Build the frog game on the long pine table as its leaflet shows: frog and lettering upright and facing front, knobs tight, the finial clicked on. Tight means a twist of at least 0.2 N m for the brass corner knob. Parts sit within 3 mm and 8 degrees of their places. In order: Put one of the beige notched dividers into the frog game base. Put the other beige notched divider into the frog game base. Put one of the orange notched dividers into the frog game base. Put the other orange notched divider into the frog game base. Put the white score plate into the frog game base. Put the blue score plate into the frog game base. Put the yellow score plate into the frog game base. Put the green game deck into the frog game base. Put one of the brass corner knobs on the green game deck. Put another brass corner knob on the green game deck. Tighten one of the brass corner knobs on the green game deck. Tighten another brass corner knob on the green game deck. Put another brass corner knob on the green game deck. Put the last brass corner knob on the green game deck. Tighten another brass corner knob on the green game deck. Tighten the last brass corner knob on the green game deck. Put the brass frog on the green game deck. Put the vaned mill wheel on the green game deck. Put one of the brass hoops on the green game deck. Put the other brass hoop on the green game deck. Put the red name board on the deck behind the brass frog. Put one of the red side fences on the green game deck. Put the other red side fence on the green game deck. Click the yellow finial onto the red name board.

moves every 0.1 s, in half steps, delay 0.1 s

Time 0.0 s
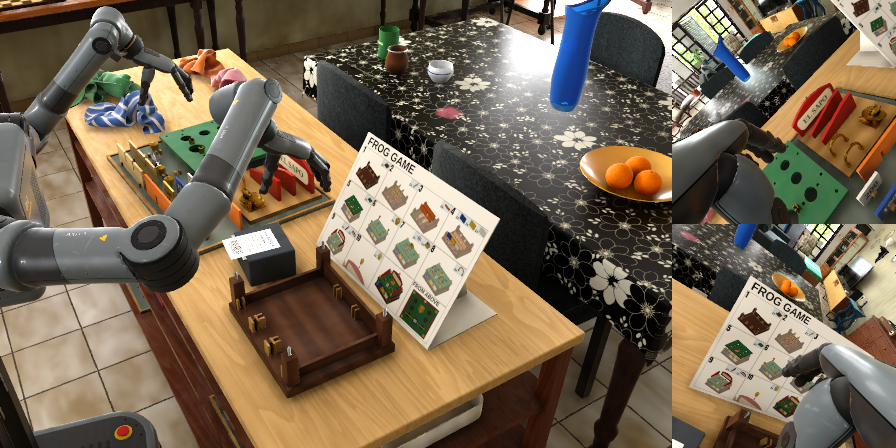C535 R477680534501600500596500529096t517487622i529606624m506607625r482607621e434652442 L390684645499600499404499470096t517513622i529394623m506393625r482393621e305698622

hold
R500496500 L500496500
R500486500e500486500 L500486500e500486500
R500474500e500472500 L500474500e500474498
R498462500e500462500 L500462498e498462498
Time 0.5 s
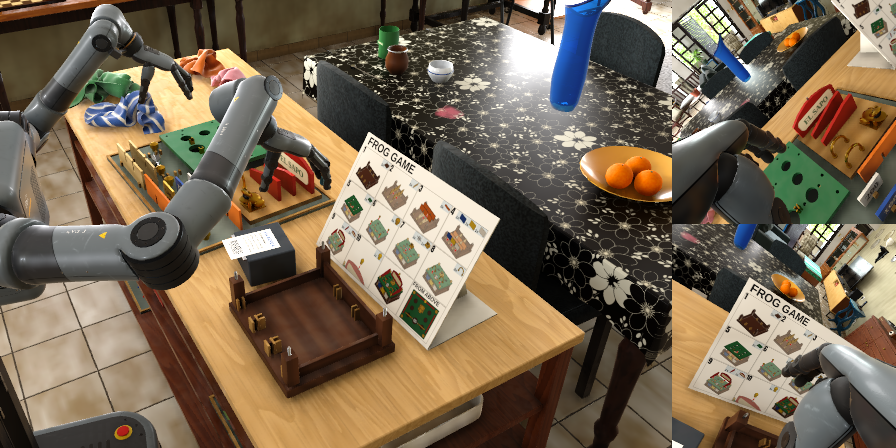C535 R477676535501600500596500529096t517487622i529606624m506607625r482607621e434649442 L390681645499600499404499470096t517513622i529394623m506393625r482393621e306695622

R498452498e500456500 L498452498e500454502
R500446500e500454502 L498448500e502452504
R500450500e500456502 L500450500e504454504
R500458500e500458500 L502456500e502458502
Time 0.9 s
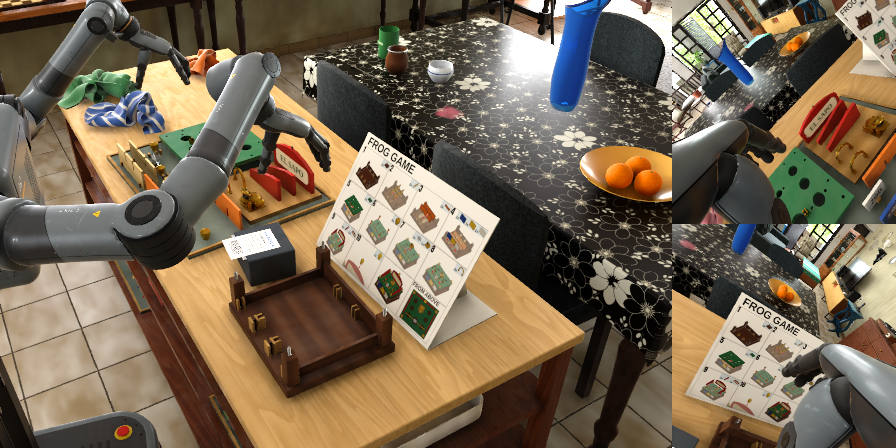C535 R477665534501600500596500529096t517487622i529606624m506607625r482607621e434639442 L390670645499600499404499470096t517513622i529394623m506393625r482393621e306685623

R500460500e500458500 L500460500e500460500
R500460500e500460500 L500460500e500460500
R500460498e500460500 L500460500e500460500
R500462498e500460498 L500460500e500460500
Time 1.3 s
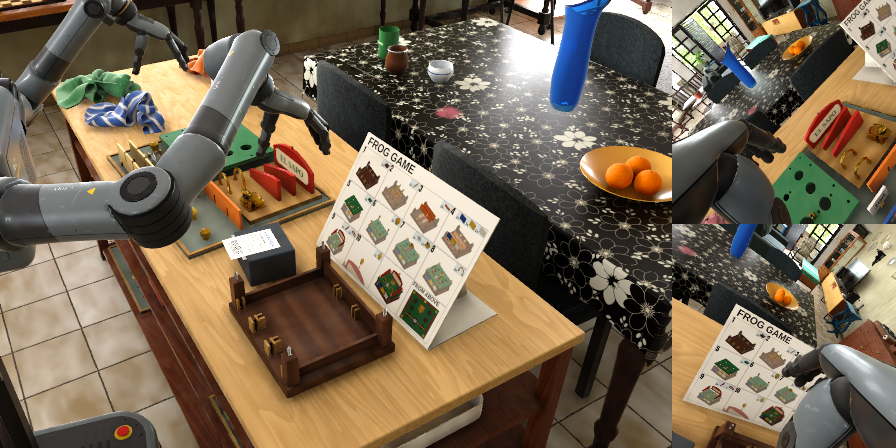C535 R477656534501600500596500529096t517487622i529606624m506607625r482607621e434630442 L390661645499600499404499470096t517513622i529394623m506393625r482393621e306676623

R500462500e500460500 L500462500e498462498
R500462500e500462500 L500462500e498462498
R500460500e500460500 L500460500e500460500
R500460500e500460500 L500460498e500460500
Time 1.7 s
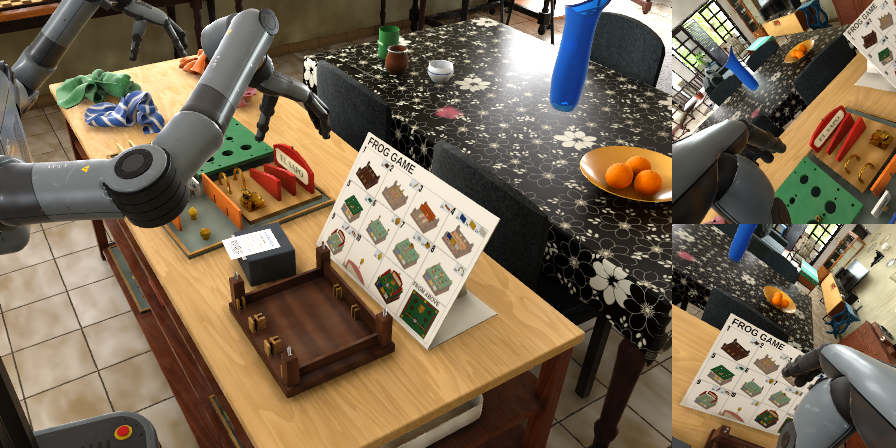C535 R477648534501600500596500529096t517487622i529606624m506607625r482607621e434621442 L390652645499600499404499470096t517513622i529394623m506393625r482393621e306667622

R500462500e500462500 L500464498e498462498
R500472500e500466498 L500472500e496468494
R500486500e500480498 L500484500e498482496
hold
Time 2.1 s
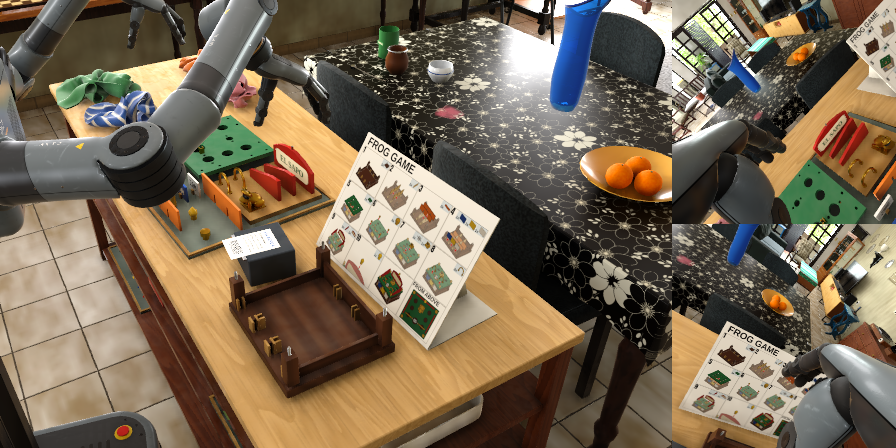C535 R477641534501600500596500529096t517487622i529606623m506607625r482607621e434614442 L390646645500600500404499471096t517513622i529394623m506393625r482393621e305660622

R500500500
hold
hold
hold
B500500497
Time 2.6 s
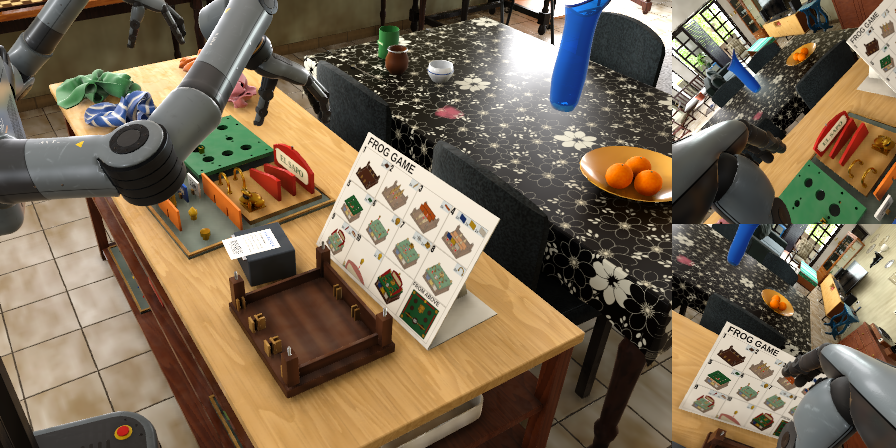C535 R477642535501600500596500529096t517487622i529606623m506607625r482607621e434614442 L390646645499600499404499470096t517513622i529394623m506393625r482393621e305660622

B500500488
L500500500 B500500475
R502500496 L502500498 B500500461
B500500450
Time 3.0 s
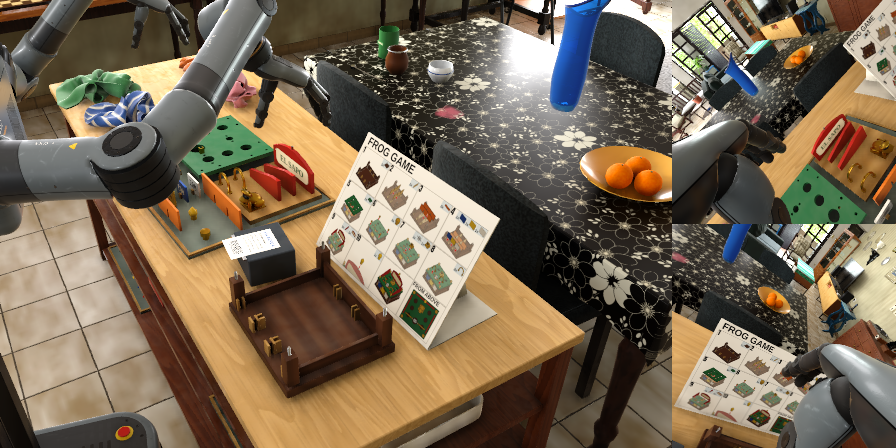C535 R478641530501600499597500526096t517487622i529606623m506607625r482607621e432614438 L395646643500600499404499474096t517513622i529394623m506393625r482393621e309660622

R502500494 L504498494 B500500441
B500500434
B500500428
R498498498 B500500425
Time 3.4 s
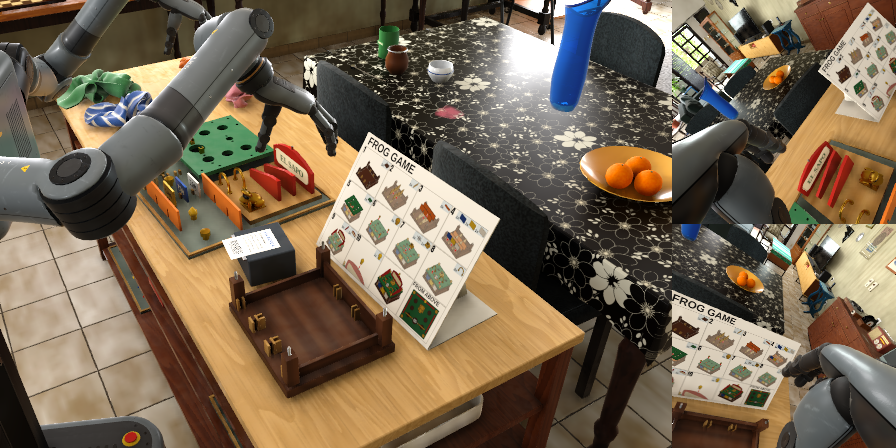C535 R481642498500600499600500506096t517487622i529606623m506607625r482607621e415614415 L422646626499600499400499493096t517513622i529394623m506393625r482393621e338660623

B500500425
L500498498 B500500427
B500500430
B500500437
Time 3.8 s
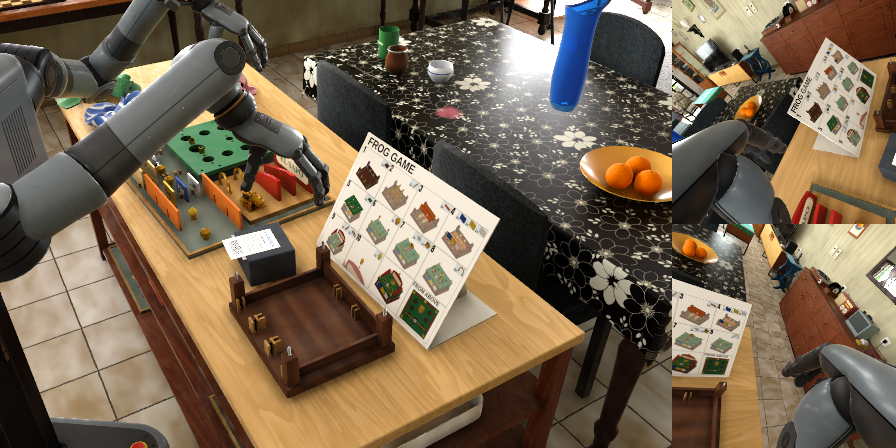C535 R477642467500600499599500486096t517487622i529606623m506607625r482607621e398614401 L445646604499600500401499514096t517513622i529394623m506393625r482393621e358660619

B500500446
B500500456
R500500504 L498500504 B500500467
B500500479
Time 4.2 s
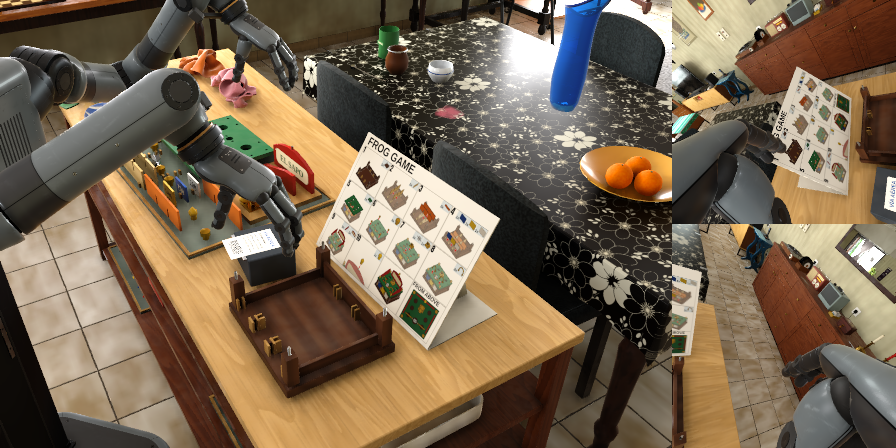C535 R468642439500600500595500468096t517487622i529606623m506607625r482607621e377614389 L462646580499600500405499532096t517513622i529394623m506393625r482393621e381660611

L498500504
R500498504 L498500504
B502500502
B504500501
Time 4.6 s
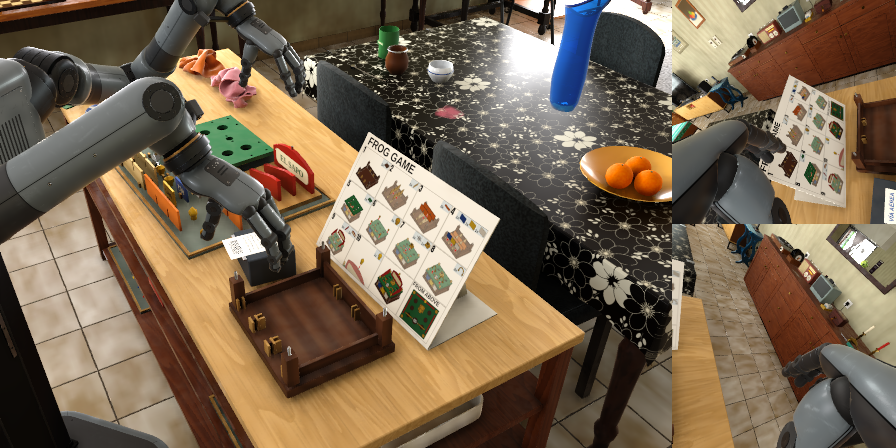C535 R466641436500600499594500466096t517487622i529606623m506607625r482607621e376614388 L463646577499600500406499534096t517513622i529394623m506393625r482393621e382660610

B505500500
B506500500
B507500500
B508500500
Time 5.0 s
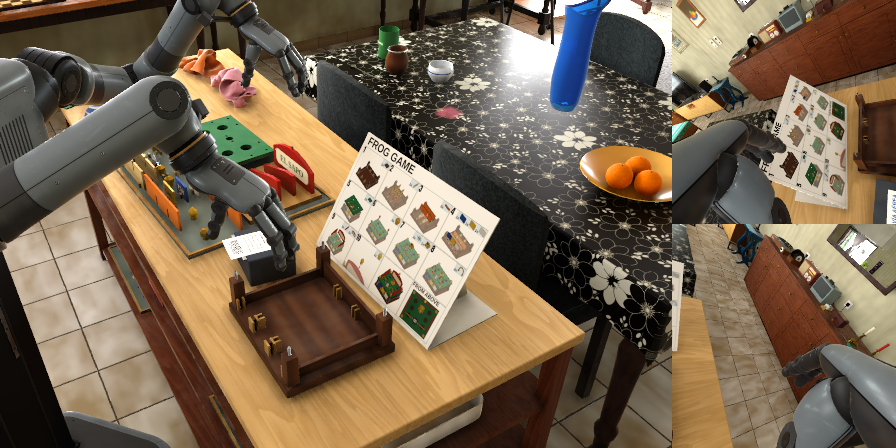C535 R469642436500600499594500466096t517487622i529606623m506607625r482607621e379614388 L466646576499600500406499534096t517513622i529394623m506393625r482393621e385660609

R500500502 B509500500
B509500500
B510500500
B510500500
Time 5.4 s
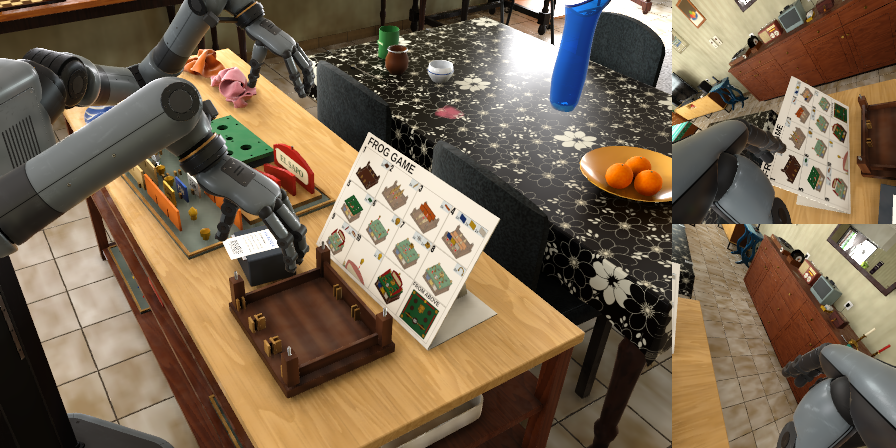C535 R473642435500600499594500466096t517487622i529606624m506607625r482607621e383614386 L469646575499600500406499534096t517513622i529394623m506393625r482393621e388660608

B510500500
B510500499
B510500499
B509500500
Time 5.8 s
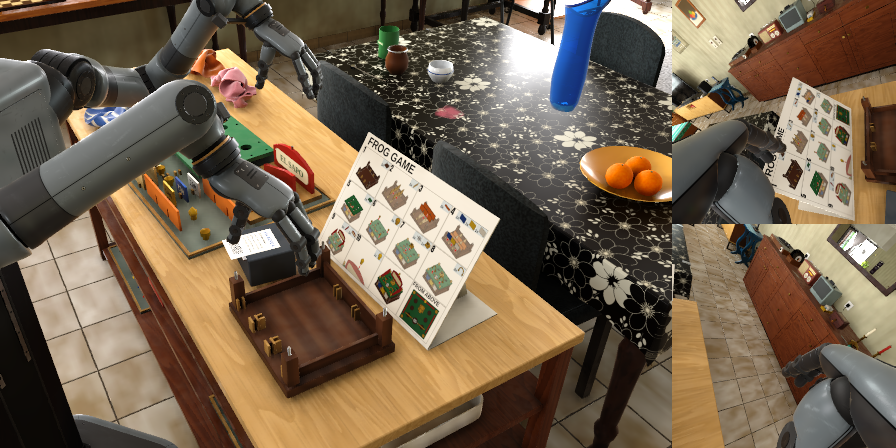C535 R477642433500600499594500466096t517487622i529606623m506607625r482607621e387614385 L474646574499600500406499534096t517513622i529394623m506393625r482393621e393660606

B509500500
B508500500
B506500500
B505500500
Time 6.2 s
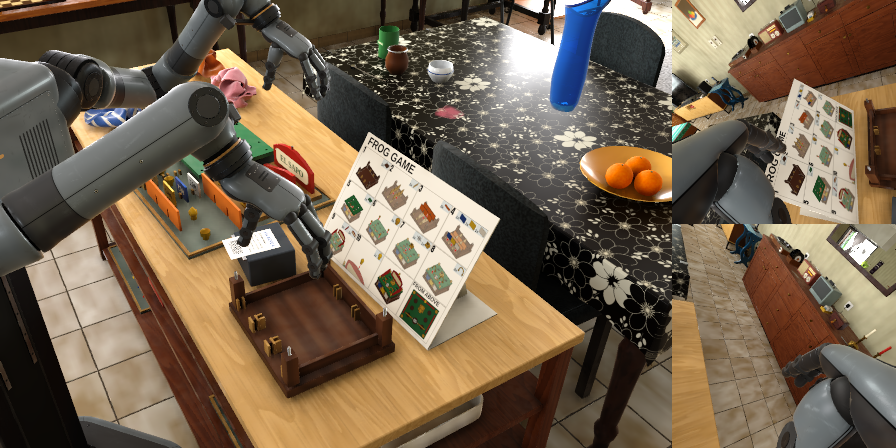C535 R480642432500600499594500466096t517487622i529606623m506607625r482607621e390614384 L477646572499600500406499534096t517513622i529394623m506393625r482393621e396660605

B504500500
hold
B501500500
hold
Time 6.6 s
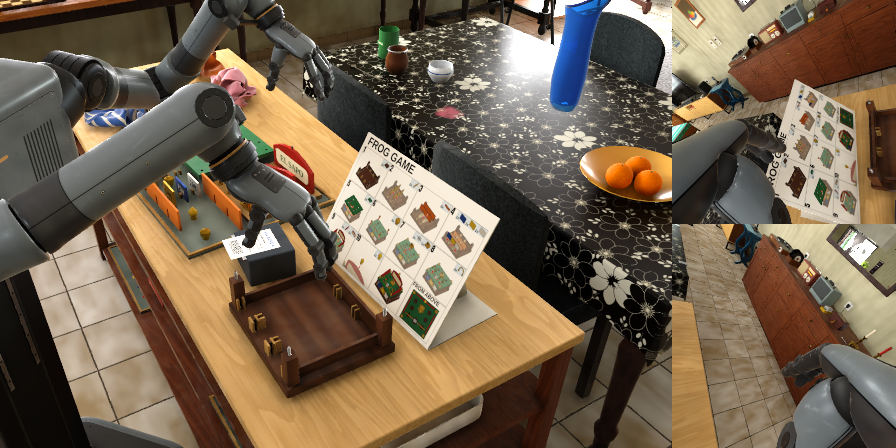C535 R482642431500600499594500466096t517487622i529606623m506607625r482607621e391614383 L479646572499600500406499534096t517513622i529394623m506393625r482393621e397660604

hold
hold
hold
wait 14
B500500504
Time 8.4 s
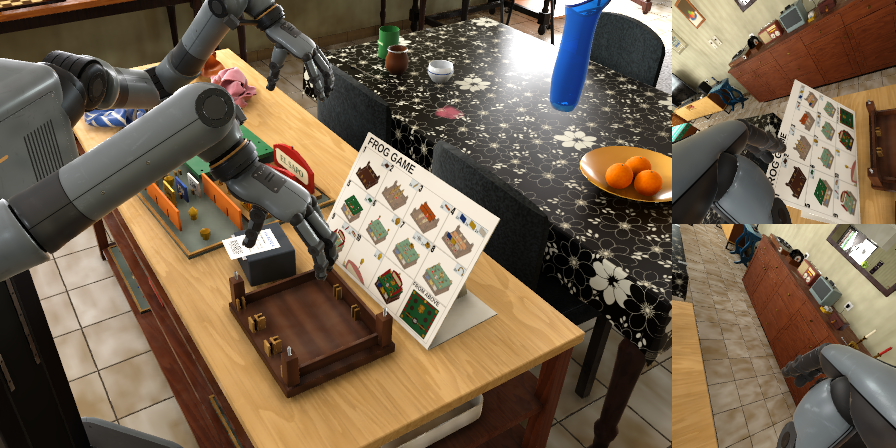C535 R482642431500600499594500466096t517487622i529606623m506607625r482607621e391614383 L478646572499600500406499534096t517513622i529394623m506393625r482393621e397660604

B500500515
B500500529
R500500504 L498500504 B499500542
R501498508 B499500553
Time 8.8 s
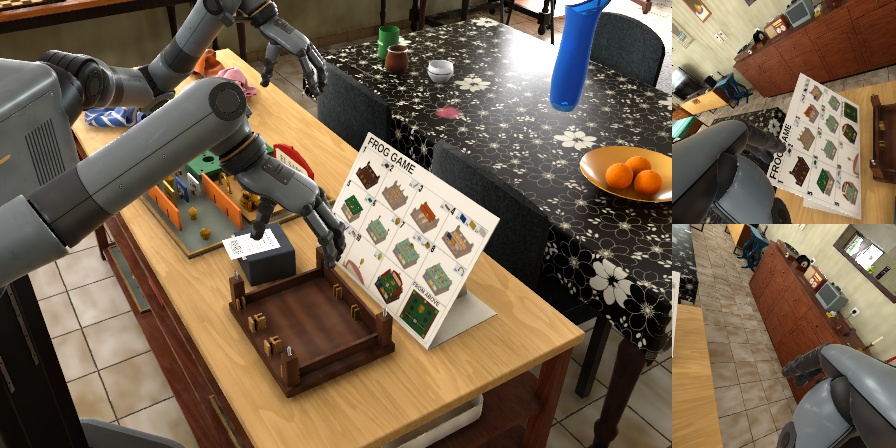C535 R486642442500600500596500473096t517487622i529606623m506607625r482607621e399614387 L472646581499600500404499527096t517513622i529394623m506393625r482393621e389660608

B499500562
L498500504 B500500568
R500500500 B500500572
B499500574
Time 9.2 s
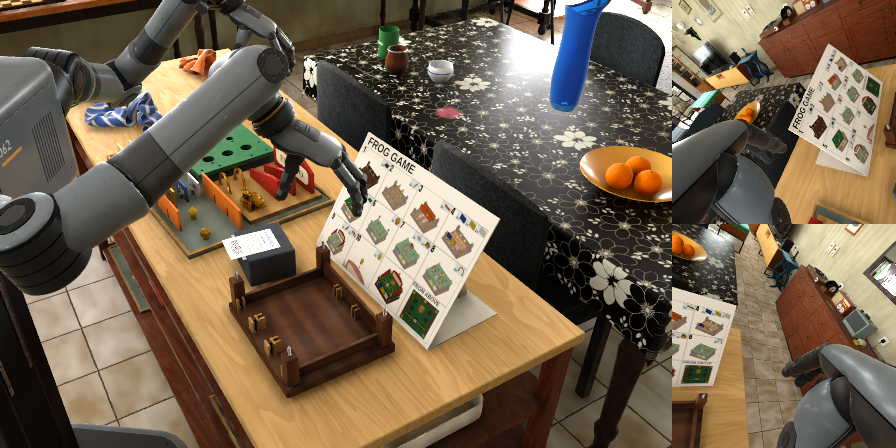C535 R494642473500600500600500493096t517487622i529606623m506607625r482607621e420614402 L452646607499600500400499507096t517513622i529394623m506393625r482393621e365660616

B499500574
B499500572
B499500567
B499500560
